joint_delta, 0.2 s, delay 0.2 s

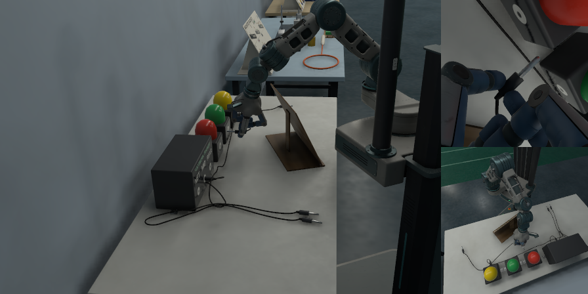R joints 7 -84 38 96 18 31 87, 419 426 87, 31 16 -94, 90 -37 24, 4, tips 0 -27 156, -24 0 99, 0 -4 144, -21 0 125. Torso joints 589. Base. Camera -1146 994 833, 86 -27 -44, -32 -94 -6

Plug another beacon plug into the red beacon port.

R474470560503495442669496t500517492i500500500m500489491r501500500 B500500500
